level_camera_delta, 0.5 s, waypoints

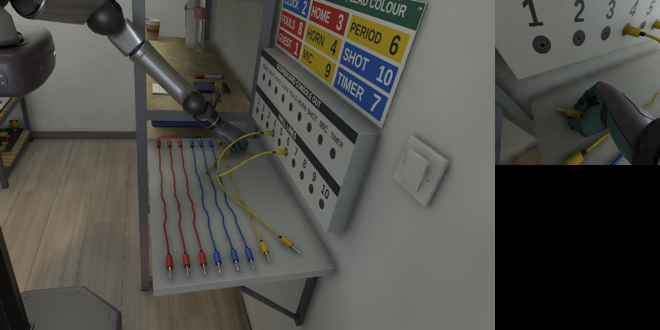R 48 592 1132, 31 82 48, 84 0 -55, 13, tips 16 27 125, 15 66 125, 6 43 74, -10 40 66, -22 39 60. Base. Camera 607, 7 51 86, 99 -13 0

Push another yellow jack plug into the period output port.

R500503500500500500488t499508499i501493500m500500500r500500500l500500500
